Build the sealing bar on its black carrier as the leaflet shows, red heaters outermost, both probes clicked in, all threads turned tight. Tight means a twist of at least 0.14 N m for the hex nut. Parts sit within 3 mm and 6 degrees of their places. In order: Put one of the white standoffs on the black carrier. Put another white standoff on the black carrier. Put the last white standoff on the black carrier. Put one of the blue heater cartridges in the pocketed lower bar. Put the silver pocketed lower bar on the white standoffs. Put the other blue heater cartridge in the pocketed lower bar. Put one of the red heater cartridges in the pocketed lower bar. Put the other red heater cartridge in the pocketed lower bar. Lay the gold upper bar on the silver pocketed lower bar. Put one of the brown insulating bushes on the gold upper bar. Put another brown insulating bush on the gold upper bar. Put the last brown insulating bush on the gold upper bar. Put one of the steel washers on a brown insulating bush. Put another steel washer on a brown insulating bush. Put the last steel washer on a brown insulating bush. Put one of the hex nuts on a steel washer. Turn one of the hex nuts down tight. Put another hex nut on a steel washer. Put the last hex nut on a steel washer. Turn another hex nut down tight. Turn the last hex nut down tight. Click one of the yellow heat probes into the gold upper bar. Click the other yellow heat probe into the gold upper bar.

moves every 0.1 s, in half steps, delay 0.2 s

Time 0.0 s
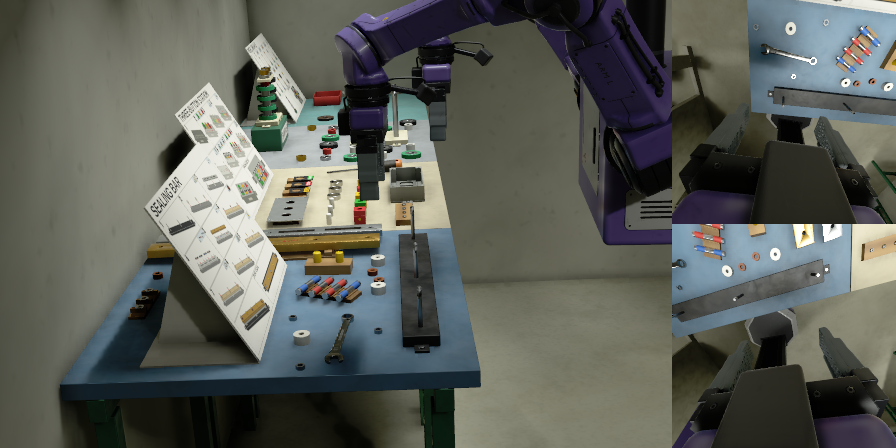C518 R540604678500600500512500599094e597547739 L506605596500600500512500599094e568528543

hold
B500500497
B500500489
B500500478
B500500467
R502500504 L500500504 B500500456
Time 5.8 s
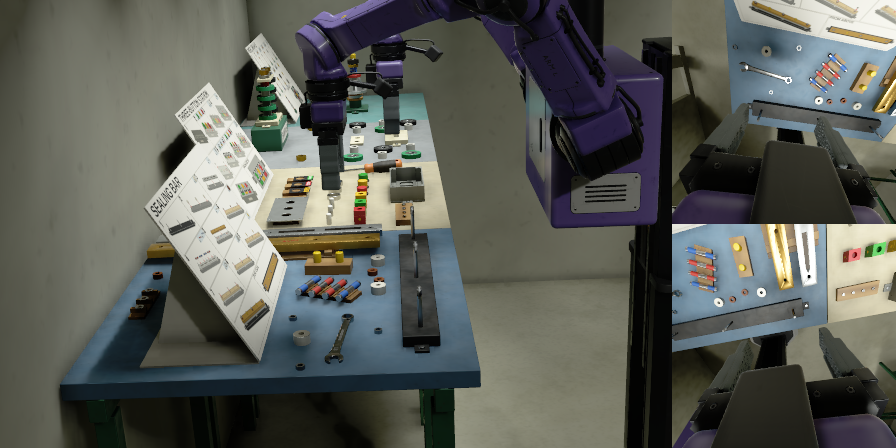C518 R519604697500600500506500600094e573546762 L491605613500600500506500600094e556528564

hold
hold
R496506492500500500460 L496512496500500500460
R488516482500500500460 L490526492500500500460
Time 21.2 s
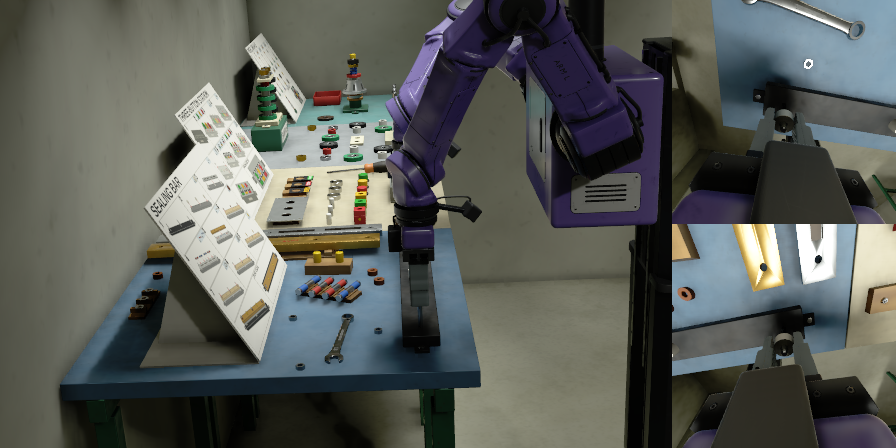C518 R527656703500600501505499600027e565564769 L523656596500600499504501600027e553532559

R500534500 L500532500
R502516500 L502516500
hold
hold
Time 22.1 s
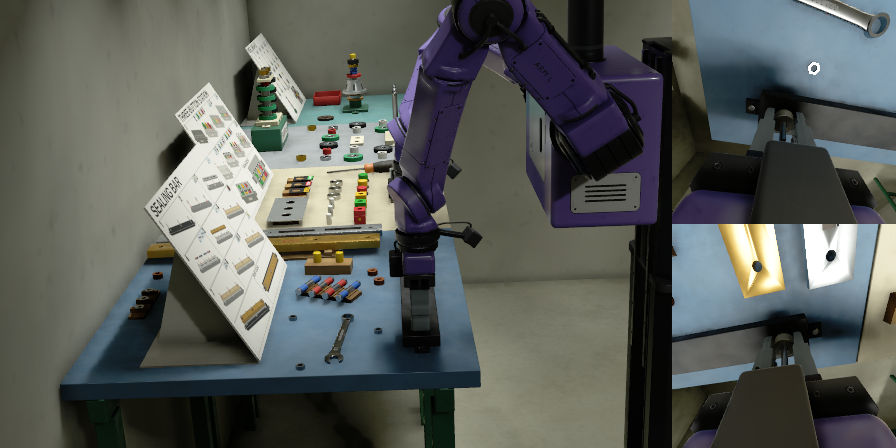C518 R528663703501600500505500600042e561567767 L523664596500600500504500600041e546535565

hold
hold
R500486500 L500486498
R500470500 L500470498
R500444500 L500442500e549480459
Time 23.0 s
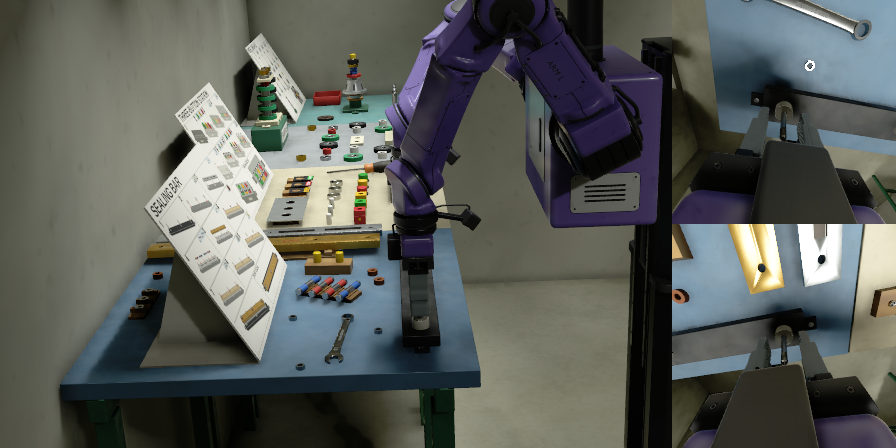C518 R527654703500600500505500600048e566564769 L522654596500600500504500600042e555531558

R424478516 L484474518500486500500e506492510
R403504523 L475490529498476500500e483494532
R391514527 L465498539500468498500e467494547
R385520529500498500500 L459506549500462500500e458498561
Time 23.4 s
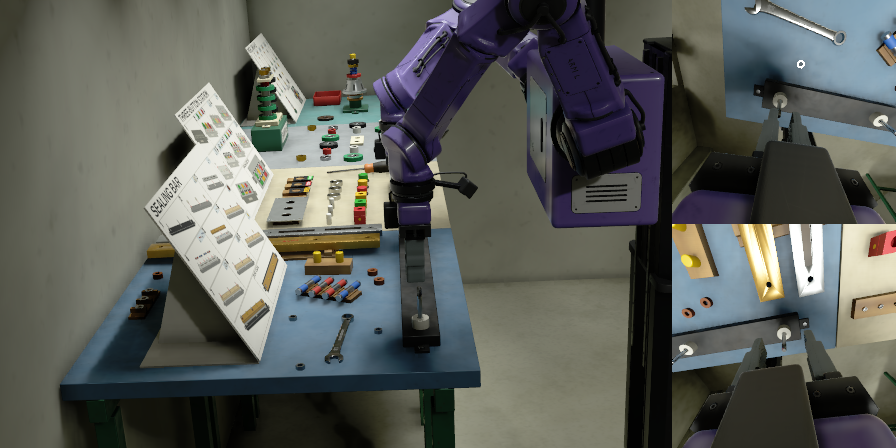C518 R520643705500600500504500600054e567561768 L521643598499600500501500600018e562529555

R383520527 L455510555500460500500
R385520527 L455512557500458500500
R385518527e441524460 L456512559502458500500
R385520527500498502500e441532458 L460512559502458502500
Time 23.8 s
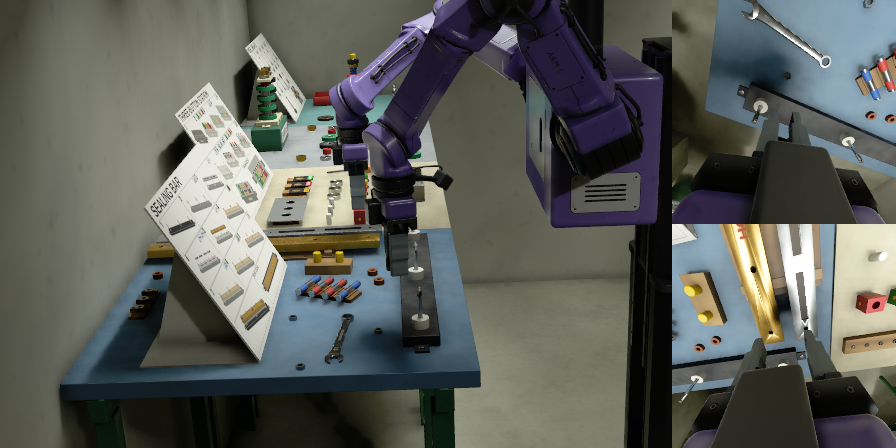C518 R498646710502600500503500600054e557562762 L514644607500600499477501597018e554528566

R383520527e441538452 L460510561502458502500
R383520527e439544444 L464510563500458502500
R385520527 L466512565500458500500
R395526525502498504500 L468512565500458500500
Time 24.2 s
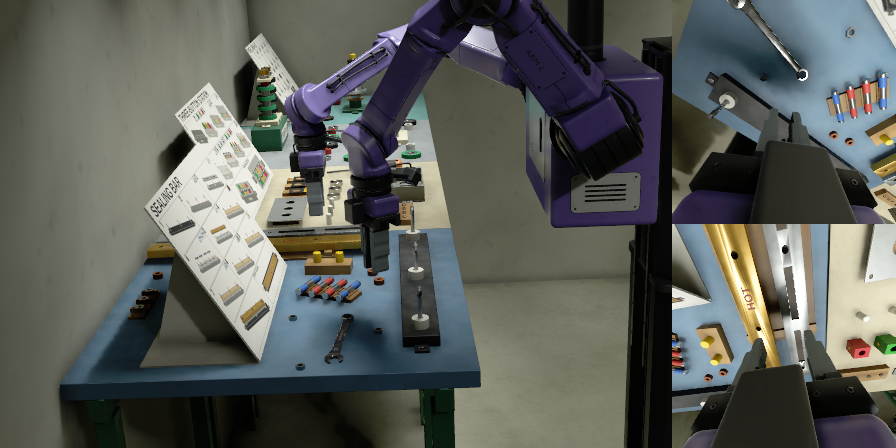C518 R473650716502600500502500600054e542569750 L504646620500600499448501585018e546531583

R411532522 L468512565502460500500
R442534513 L472512563502460502500
R472532507 L475514557502462502500
R492520502 L483516542500468502500
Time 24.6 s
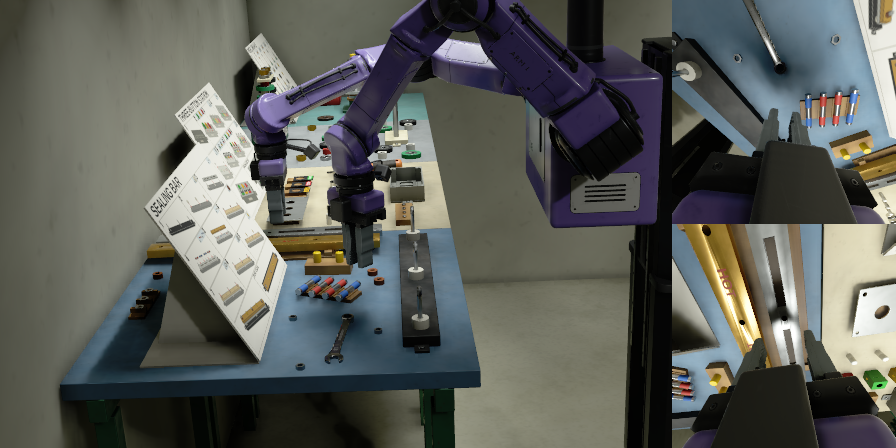C518 R456654720502600500501500600054e534577740 L499648631501600499428501570018e543534592

R498508502500500502500 L489520530500478500500
L493534520500488500500
L492548514
L494550508e478530513
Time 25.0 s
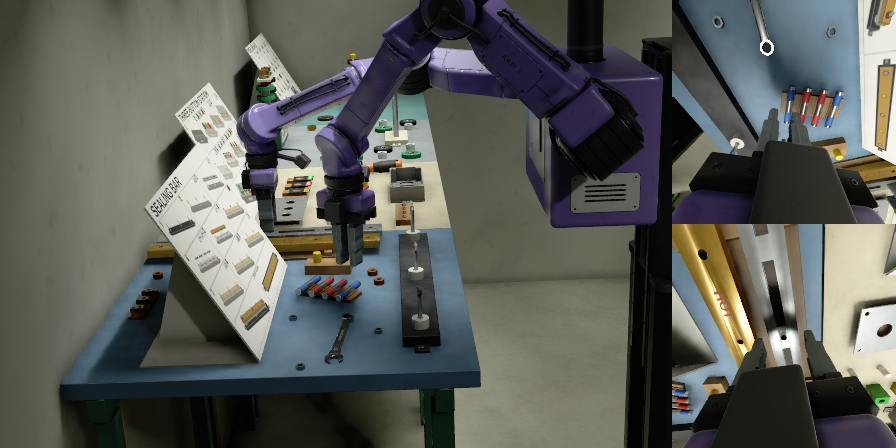C518 R452659721501600500501500600054e531581736 L495652640500600499415501553018e541538602

R500500500 L498538504
L500520500
hold
hold
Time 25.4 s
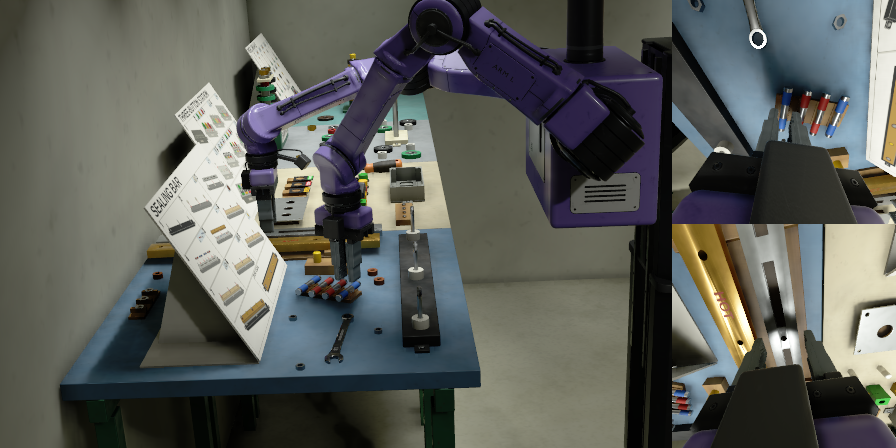C518 R452659721500600500501500600054e531581736 L494661642501600499414501551018e536544605

L500500500
hold
R500506500 L500502500502498500500
R500518500 L500504500502494500500
R500528500 L500508502502494502500
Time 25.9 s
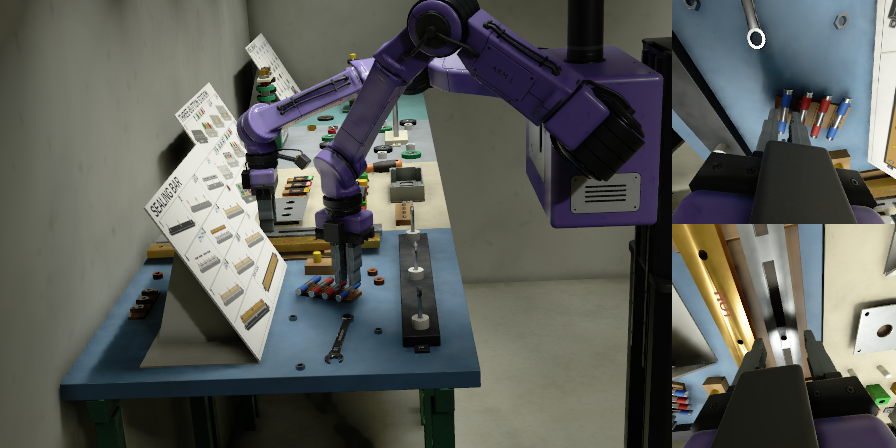C518 R452659720500600500501500600054e531581736 L494661642500600499414501551018e536544606

R500532500 L498514502502494502500
R500524500500502502500 L500518502
L500522500
L500518500
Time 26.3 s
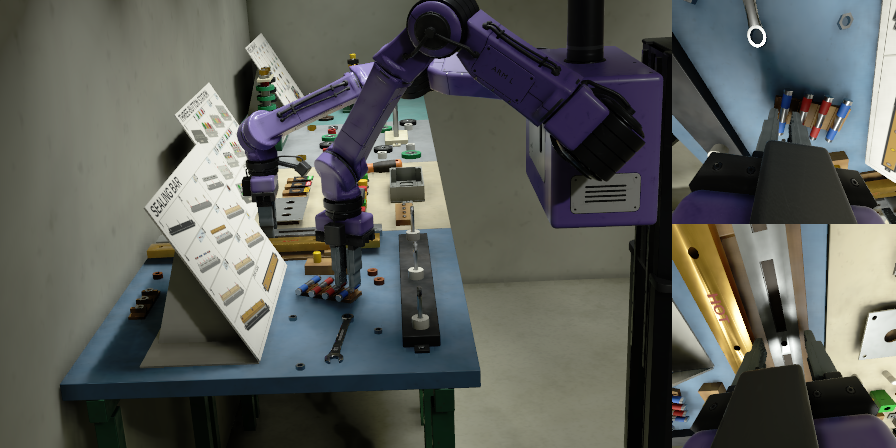C518 R452664720500600500501500600054e531584735 L494663642500600500412499548018e536545606

R500500498
hold
hold
hold
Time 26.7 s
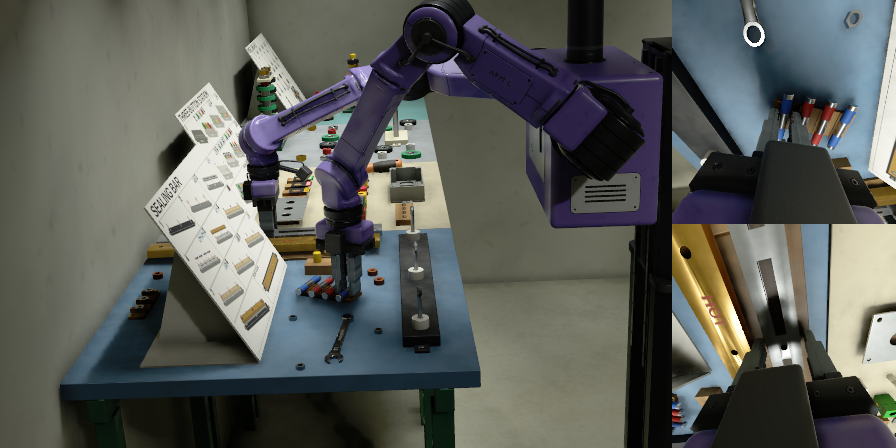C518 R452665720500600500502500600054e531584735 L493666642500600501412499547018e535547607

R500498500500500500484 L500500500500500500491
hold
hold
hold
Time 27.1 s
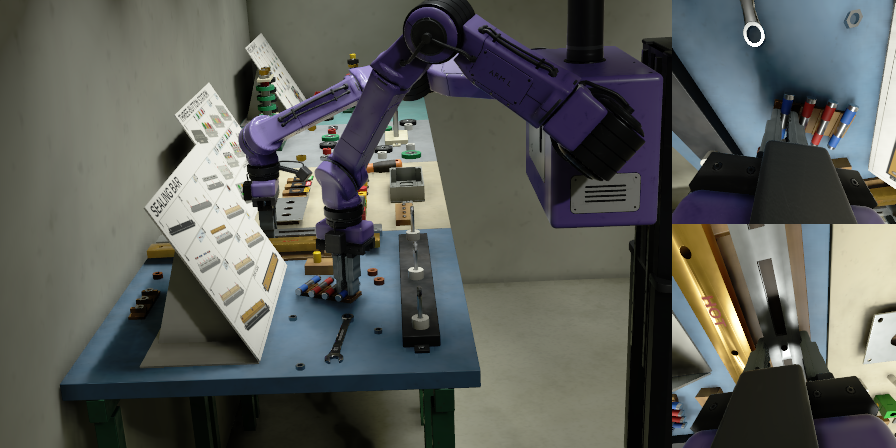C518 R452665720500600500502500600043e531584735 L493666642500600501412499548011e535547607

R500498500500500500494 L500500500500500500497
hold
hold
hold
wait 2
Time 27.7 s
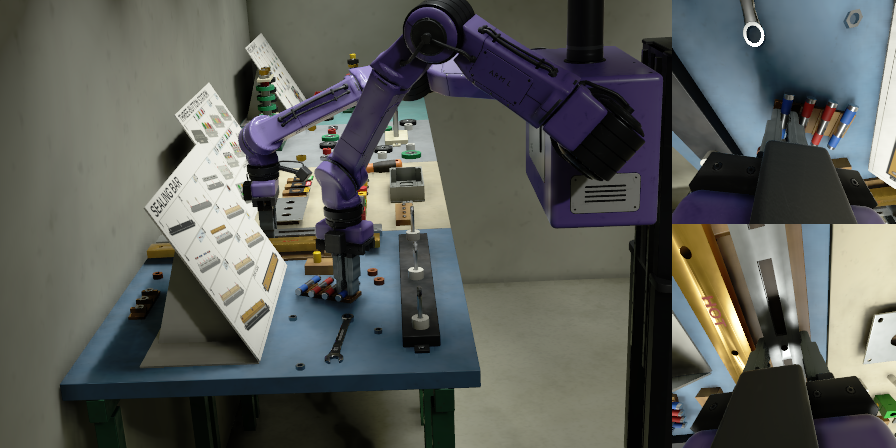C518 R452665720500600500502500600044e531584735 L493666642500600501412499547011e535547607

hold
R500484500 L502486500
R500466500 L502470498
R500432500e506472512 L500446494
R502402498 L500430488500502500500
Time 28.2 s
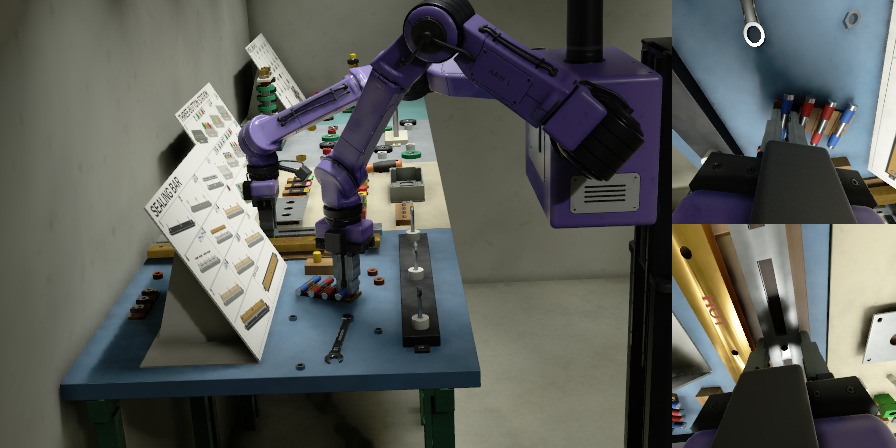C518 R452664720500600500502500600044e531584735 L493665642500600501412499547011e535546607

R502376498 L497436480500508500500
R500366498 L495454470500516500500
R498366498 L491468454500528500500
R498368498e510454494 L486474438500538500500e496488434
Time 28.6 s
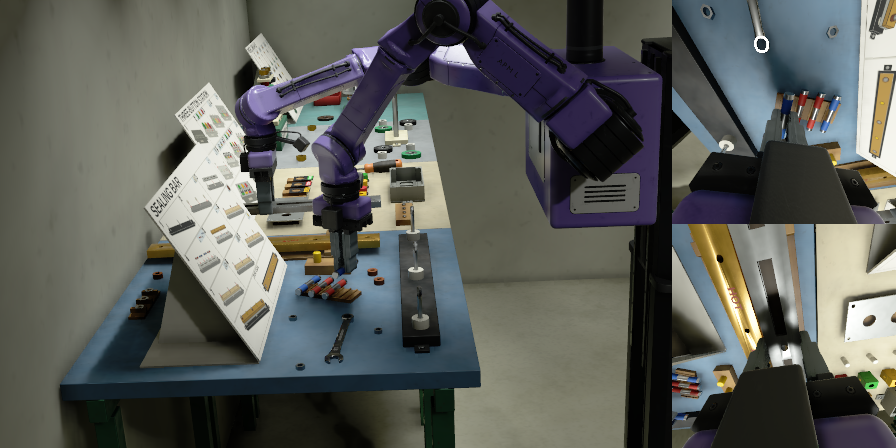C518 R452646720500600500502500600044e533577737 L493653639499600501414499550011e539540602

R500366498 L484474426500542500500e494492422
R502364498 L484474420500544500500
R504366494 L484476420498544500500
R508370488 L484476420498544500500
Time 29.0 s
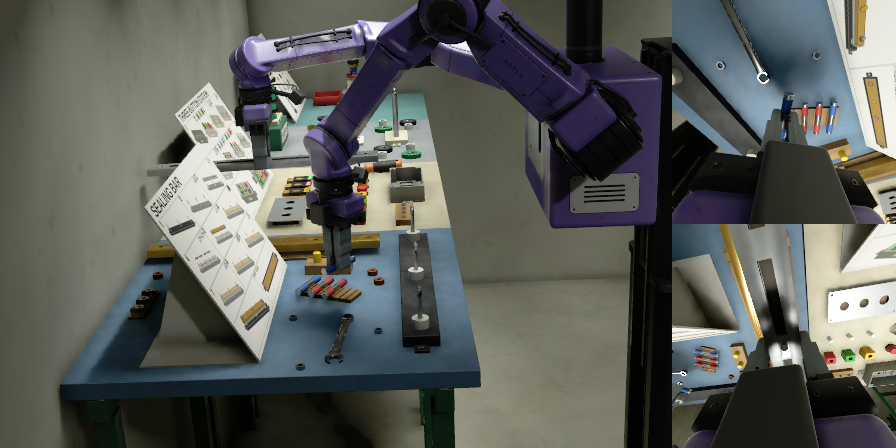C518 R452622721501600500502500600044e534567736 L490648628500600501428499570011e539537591

R517384478 L482476420498542500500
R527402469500498502500 L482476420500542500500
R531430465500490502500 L484476420500542500500e510510422
R531454467500480500500e516480512 L484476420500544500500e512514424
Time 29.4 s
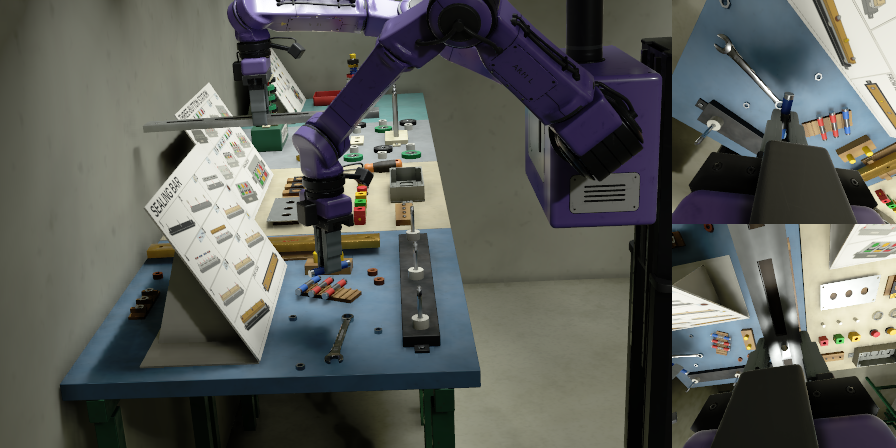C518 R455598717500600500502500600044e537556731 L486643611500600501455499589011e541536573

R533474463500468500500e517486520 L484476420498544500500e514516430
R537486457500462500500 L482476422498542500500e516518436
R545494451500458500500 L484476426498540500500
R553500443498458500500 L486478434500536500500
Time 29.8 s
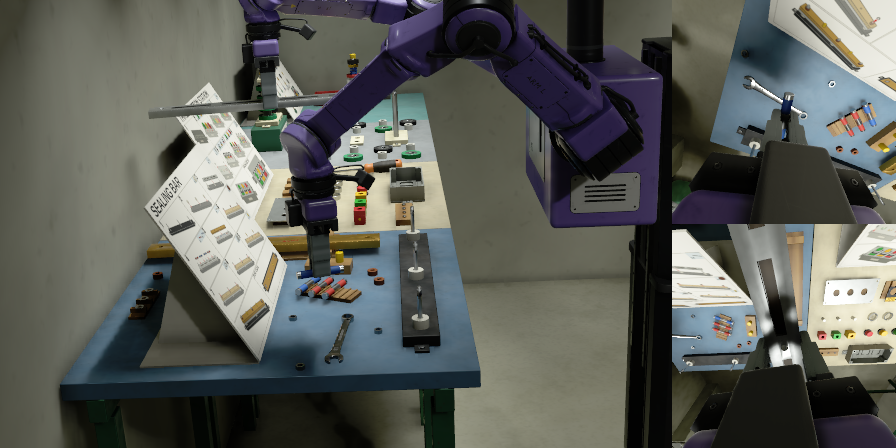C518 R460592711500600500487500599044e539553733 L483639597500600501479499598011e543539561

R556510437500458498500 L491484450500528500500
R560518434500458498500 L493490466500526500500
R560526432500458498500 L496494484498552500500
R562530432500458500500e507508520 L500498494498588500500e497530466
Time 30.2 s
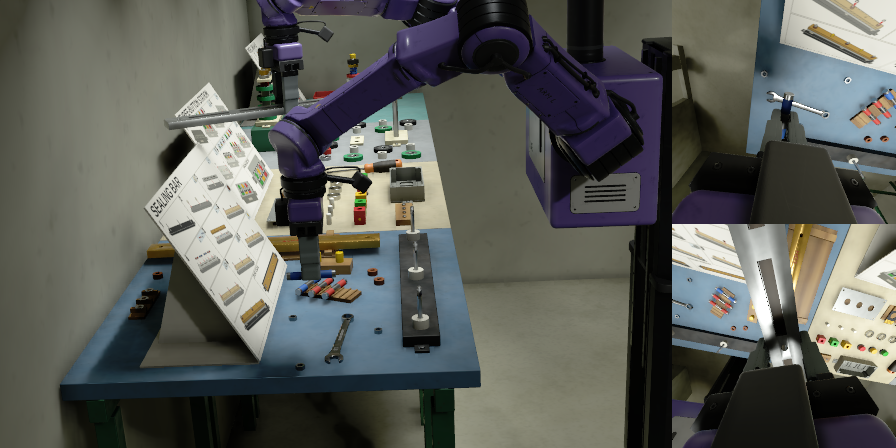C518 R471595699500600500456500590044e544551739 L480636585500600501504499600011e547542550

R562528430500458498500 L502498500500610500500
R564528428500458498500 L502498500500616500500
R562528428500458498500 L502498500500618500500e497540466
R562530430500458500500 L502500500500618500500
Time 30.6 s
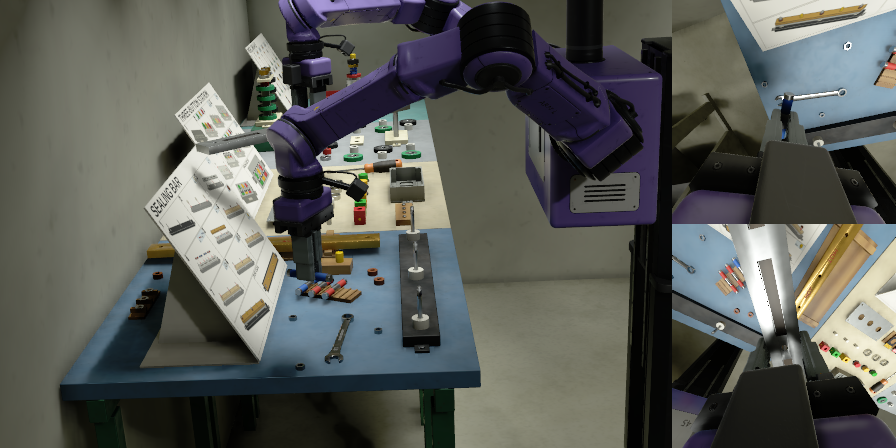C518 R483601685500600500432500573044e545552742 L480635584501600500564499577011e546548544

R562530432500458498500 L502500500500618500500
R562530430500458498500 L500500500500610502500
R564528430500458498500e482514484 L502498500500574502500
R564528430500458500500
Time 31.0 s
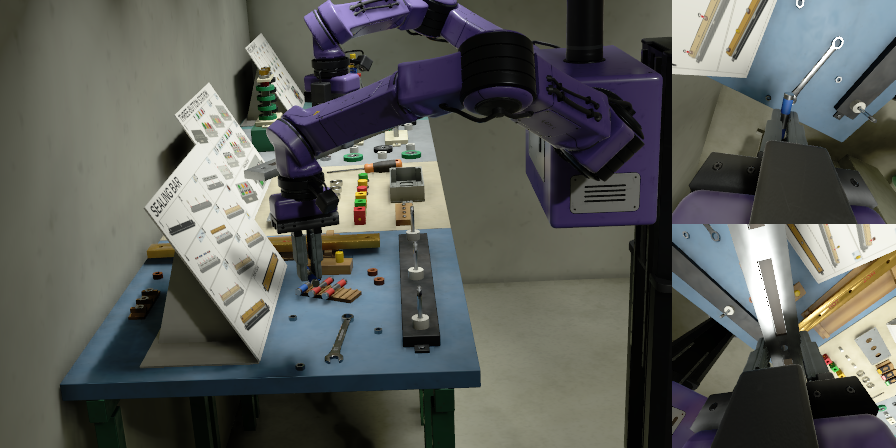C518 R493607674500600500415500553044e544553741 L480635584501600500598499519011e546554540

R562528430500458500500 L502498500
R560530432500458500500 L502500500500500500500
R556530439500460500500
R551534447500464500500
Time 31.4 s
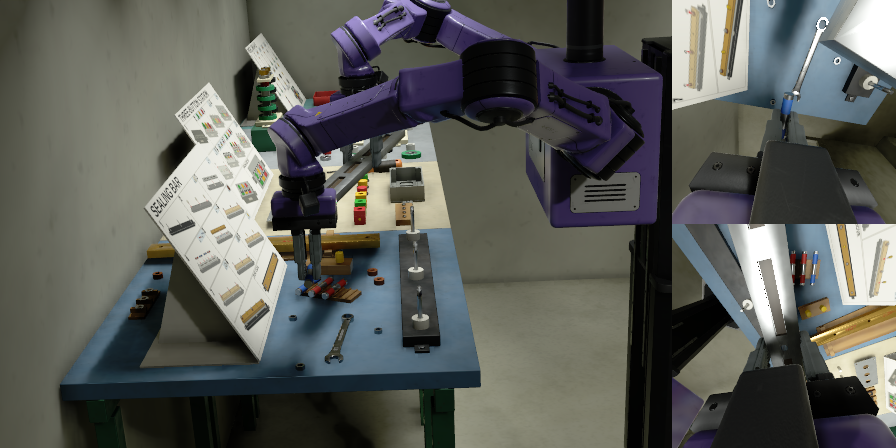C518 R505613660500600500404500527044e540556738 L480635584500600500600500496011e546556538

R537546461500476500500e477530479
R525560473500488500500e478538485
R512578488
R504584498
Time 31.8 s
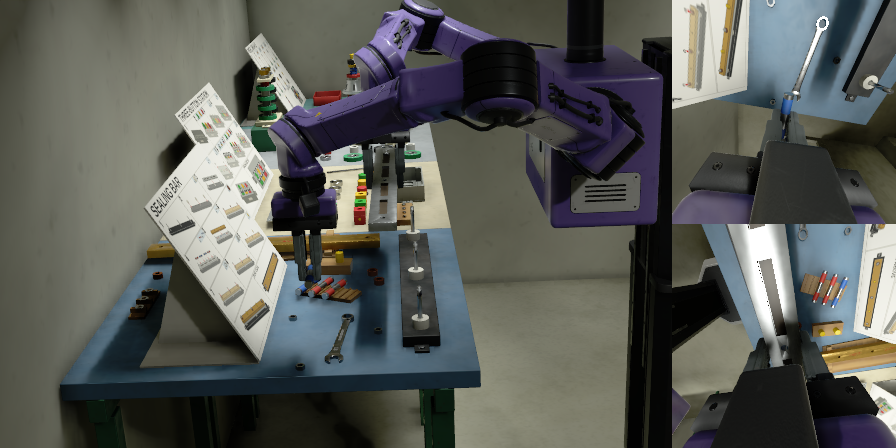C518 R514624650500600500400500505044e535561731 L480635584500600500600500496011e546556538

R502570502500500498500
R500546502
R500520502
hold
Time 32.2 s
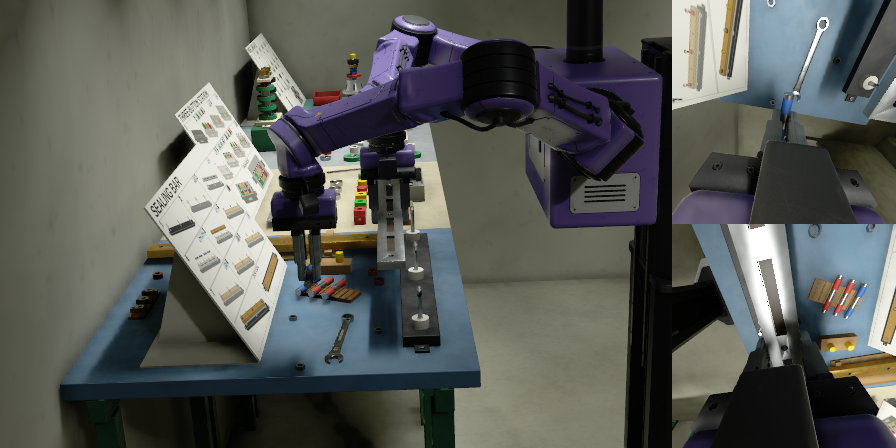C518 R514637650500600500400500504044e532567731 L480635584500600500600500496011e546556538

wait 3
R502496500
L502498500
hold
hold
R514500500
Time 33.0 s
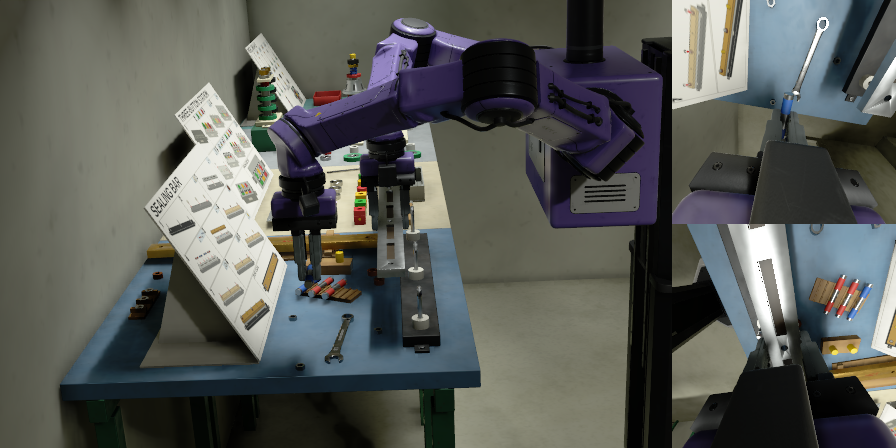C518 R514639650501600500400501505044e532568731 L480635584500600500600500496011e546556538

R526504499e500504504
R546508499500500502500e500504504
R554510499
R548512499
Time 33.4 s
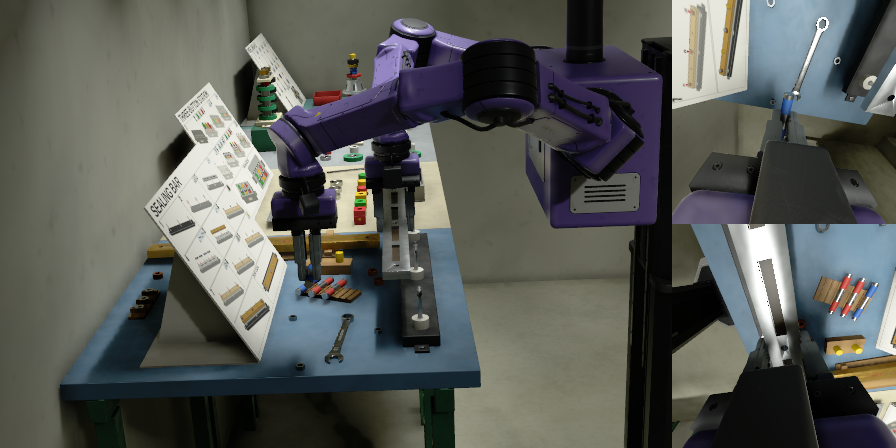C518 R517640650500600500400500505044e532569731 L480635584500600500600500496011e546556538

R528510499
R512510500
R504510500
R502510500
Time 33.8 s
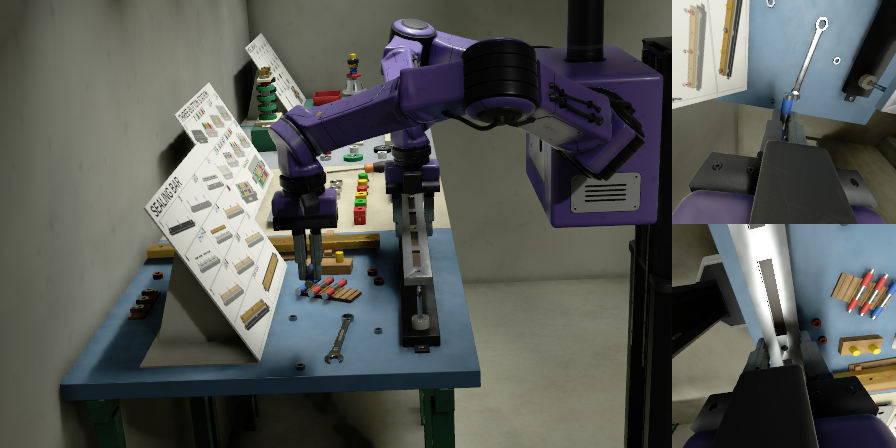C518 R525643650500600500400500505044e532569731 L480635584500600500600500496011e546556538

R502510500
R502508500
R502508500
hold
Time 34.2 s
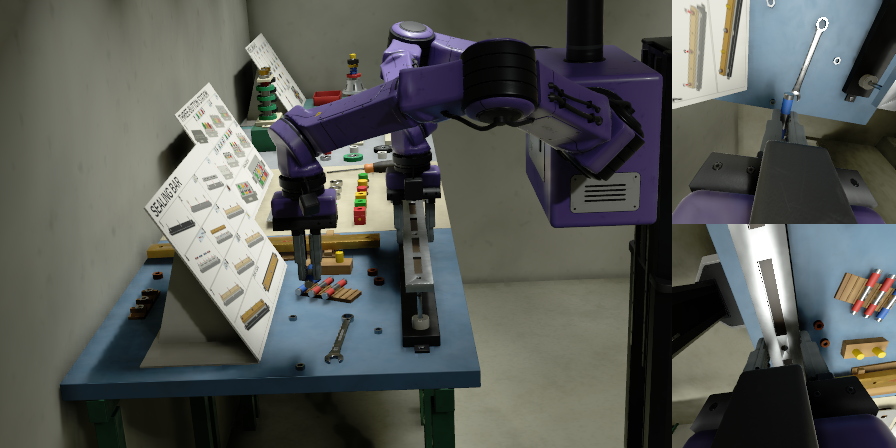C518 R525646650500600500400500505044e531570731 L480635584500600500600500496011e546556538

hold
hold
R500504500
R500516500
R500528502e494524494
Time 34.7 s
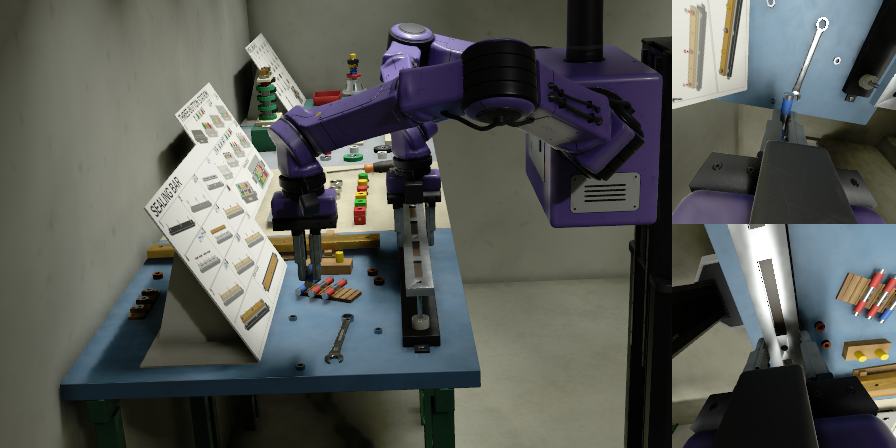C518 R525648649500600500400500505044e531571730 L480635584500600500600500496011e546556538

R502534502
R502536502
R502534500
R502526500
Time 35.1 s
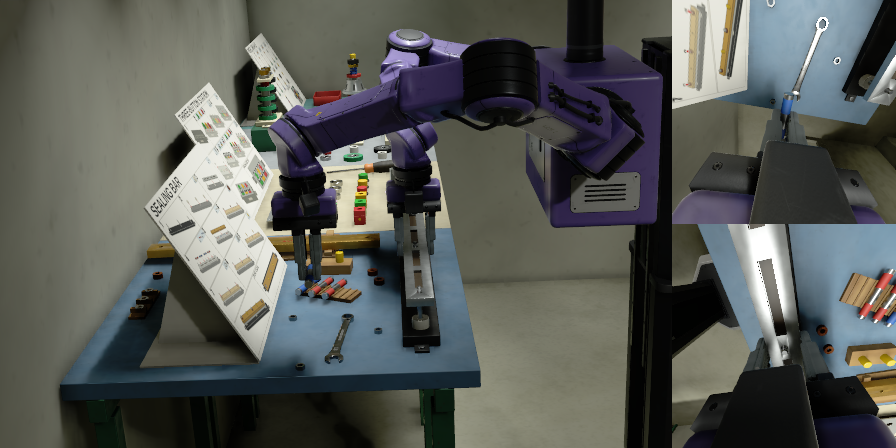C518 R525654650500600500400500505044e530576730 L480635584500600500600500496011e546556538

R502518500
hold
hold
hold
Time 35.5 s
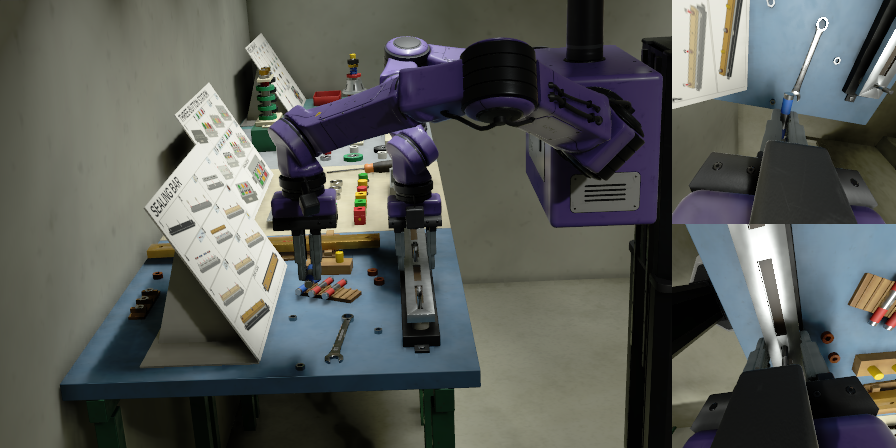C518 R525659650500600500400500505044e529578729 L480635584500600500600500496011e546556538

R500502500500500500514
hold
hold
hold
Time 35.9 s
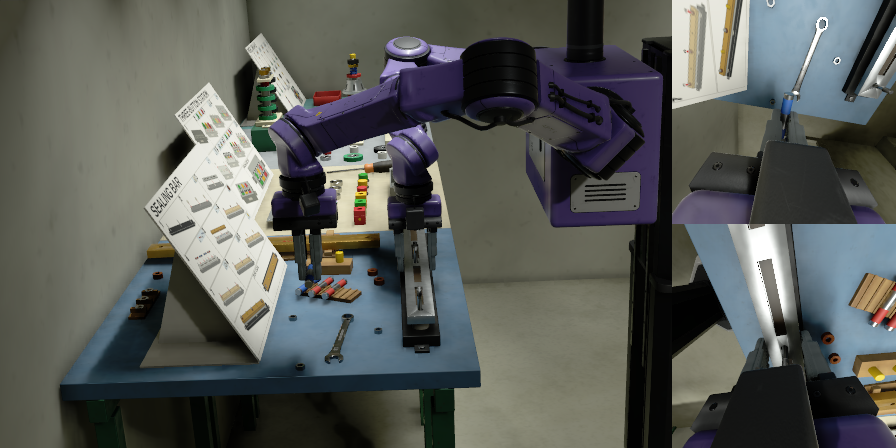C518 R525660649500600500400500505058e529578729 L480635584500600500600500496011e546556538

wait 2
R502488502 L508500510e500506498
R502472502 L519500520
R500444500e508470508 L535504539
R498426500500500500460e510462508 L549504557
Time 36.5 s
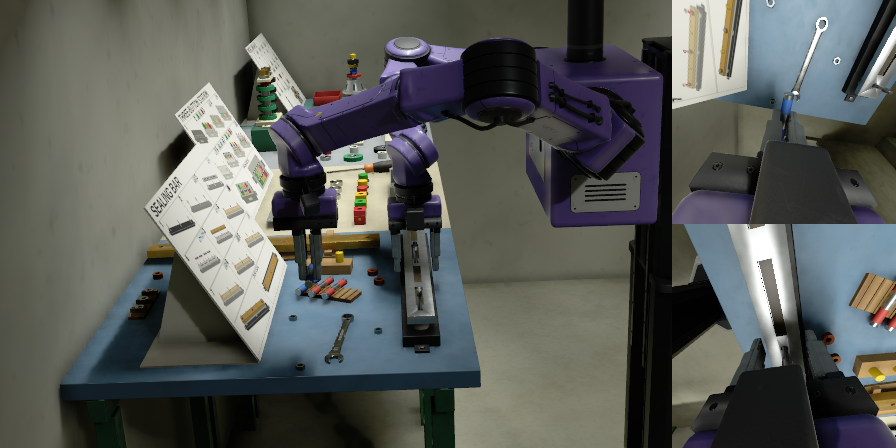C518 R525659650500600500400500505058e529578729 L481635585500600500600500496011e546556538

R486426500500504500500e510464504 L564508572500502500500
R468442503500508500500e508472504 L572508582
R438472504500516500500e502490498 L574510586
R410496506502524500500e496506490 L574510588
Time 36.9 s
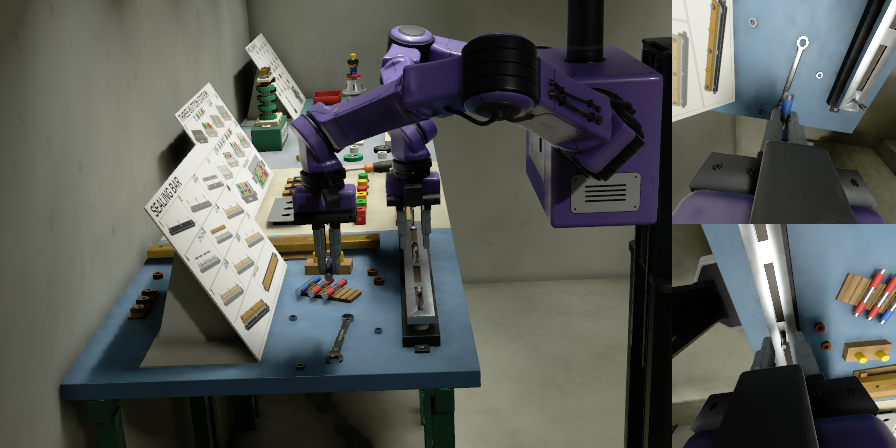C518 R524647650499600500400499505017e531571731 L489636594500600499600500496011e546554539

R392514507500528500500e489518480 L576510586502500498500
R384520507500530500500e487524476 L576510586
R380520507500530500500e485528470 L576508588
R382522507500530502500e485528464 L576510586
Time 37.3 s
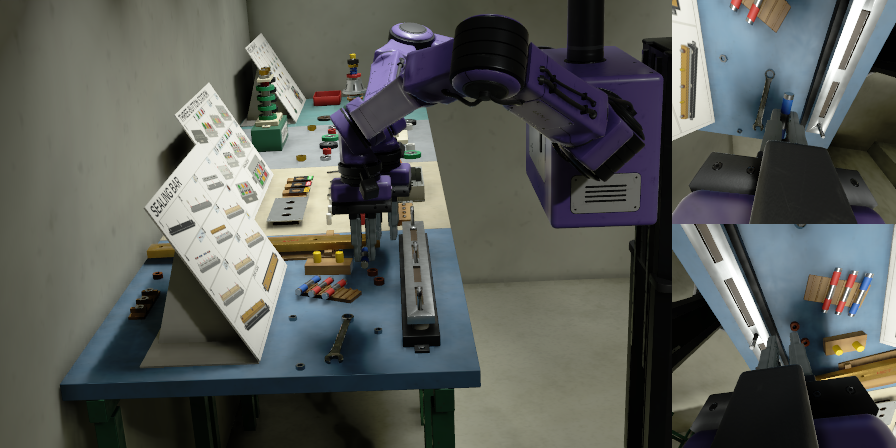C518 R509645650500600500402500519018e531571729 L504639611500600499600500495011e544549546

R386524507500532502500e485528456 L570508580
R394532507500530502500e487532454 L562508570
R420548506500522502500e489538460 L545506553
R450560503e491540470 L531504535
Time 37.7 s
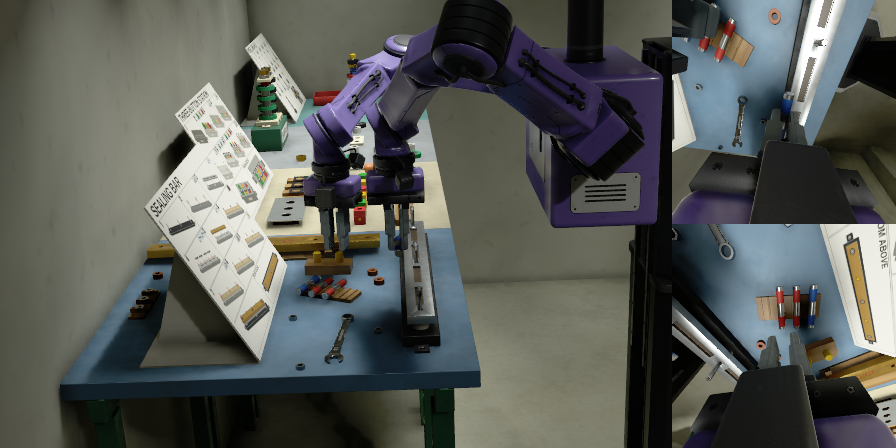C518 R487649651501600500408500538018e528576722 L518640627500600499600500495011e540544558

R478558501e496536486
R492544500 L506498508
R500524500
R500508500500502502500
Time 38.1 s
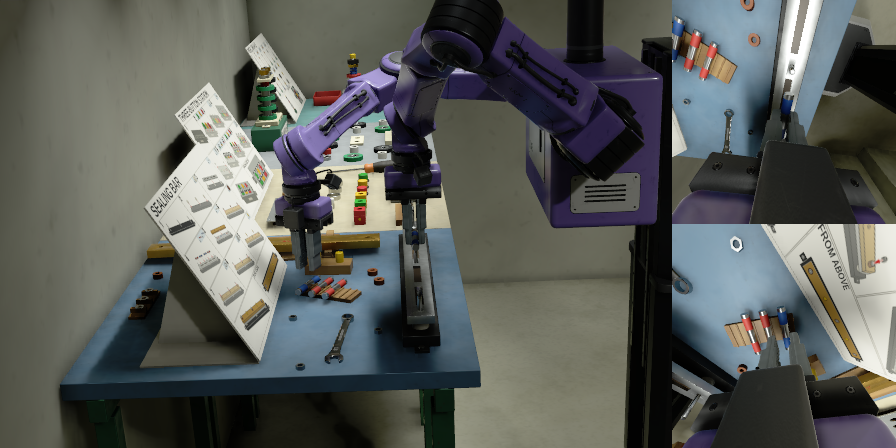C518 R475659652501600501412500547018e526585715 L524641635500600500600500495011e538542566

hold
R500500500
hold
hold
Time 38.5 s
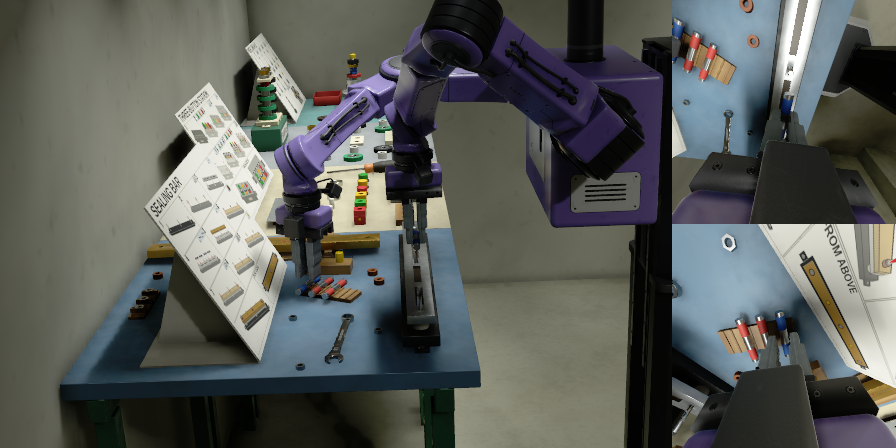C518 R475661652500600501412500548018e526585715 L525641635501600500600499495011e538542566

hold
L498500500
hold
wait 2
R500508498 L500510500
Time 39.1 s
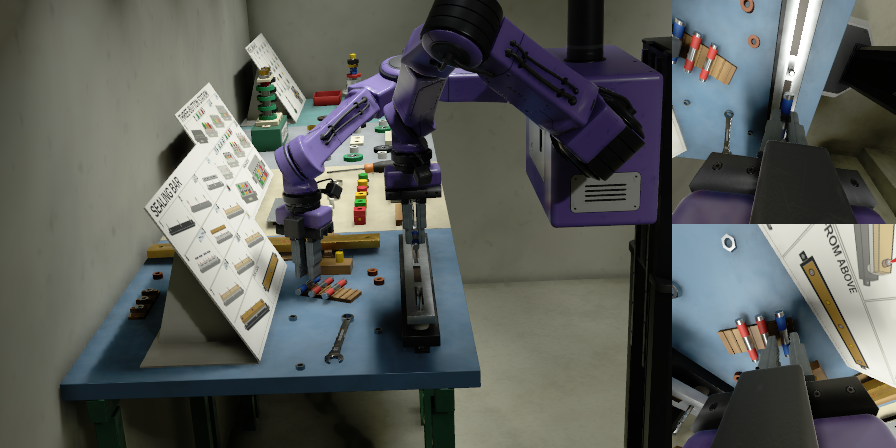C518 R475661652500600501412499548018e526585716 L524641635501600500600499495011e538542566

R498518498498500500500 L500522500
R498524498 L502542498
R500522500 L502556498500500502500
R500514500 L502558498e479522521
L502548498e480522517
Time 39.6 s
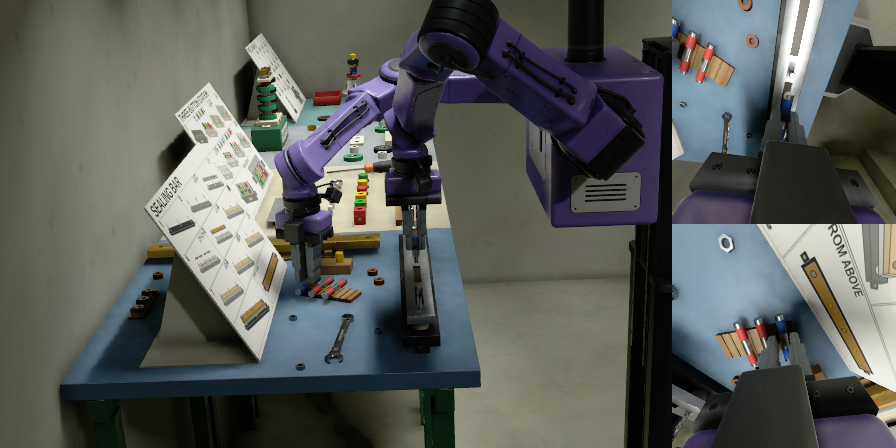C518 R475665652500600500412500548018e526587715 L524647635501600500600499495011e535544568

L500532498
L500520500
hold
hold
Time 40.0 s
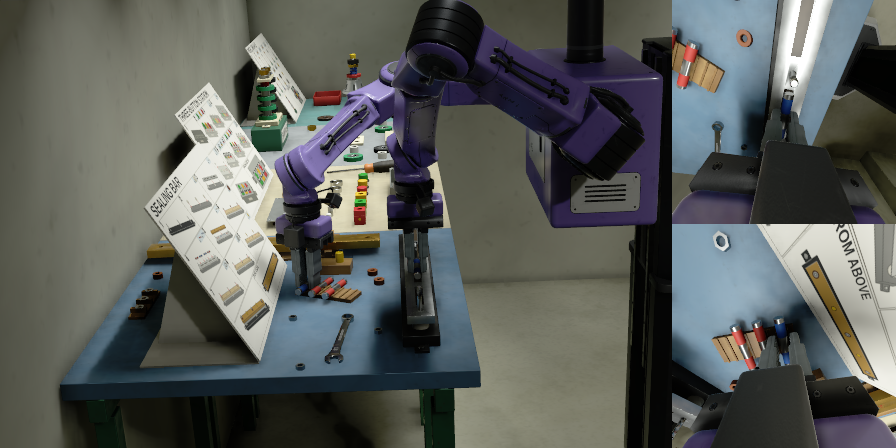C518 R475666652500600500412500548018e526588715 L524656635500600500600500495011e532547571

hold
R500500500500500500491 L500500500500500500508
hold
hold
